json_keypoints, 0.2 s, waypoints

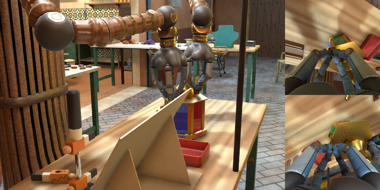R 607 -13 180, 4 8 -100, 95 29 6, 11, tips 0 -16 179, 14 0 179, 0 15 179, -14 1 178. L 663 132 180, -3 -8 -100, 91 -41 0, 11, tips 0 14 179, 10 -5 176, -2 -16 180, -14 0 179. Base. Camera 1033 -1124 474, -43 87 -24, 90 44 -2
{"right": {"points": [602.6, -23.3, 299.2, 592.4, -17.7, 178.8, 621.8, -8.7, 180.6], "thumb": [0.0, -15.7, 179.4], "index": [14.4, -0.2, 179.4], "middle": [0.4, 14.7, 179.2], "ring": [-13.5, 1.5, 178.2]}, "left": {"points": [667.1, 141.7, 299.8, 677.2, 125.5, 180.3, 649.2, 138.0, 180.2], "thumb": [0.0, 14.0, 178.9], "index": [10.0, -4.7, 176.4], "middle": [-1.8, -16.2, 179.8], "ring": [-14.3, 0.1, 178.7]}, "base": [0.0, 0.0, 0.000]}

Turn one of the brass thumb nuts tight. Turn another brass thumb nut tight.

{"right": {"points": [602.5, -22.7, 296.4, 592.6, -16.9, 176.0, 621.1, -8.4, 177.8], "thumb": [0.0, -14.8, 179.4], "index": [16.5, 3.6, 179.5], "middle": [-0.3, 14.7, 179.2], "ring": [-13.5, -3.5, 179.2]}, "left": {"points": [669.3, 142.1, 296.9, 678.8, 125.9, 177.5, 653.0, 137.6, 177.2], "thumb": [0.0, 13.5, 179.3], "index": [26.0, 10.3, 183.4], "middle": [0.1, -14.0, 179.4], "ring": [-13.9, -0.5, 178.7]}, "base": [0.1, 0.0, 0.000]}
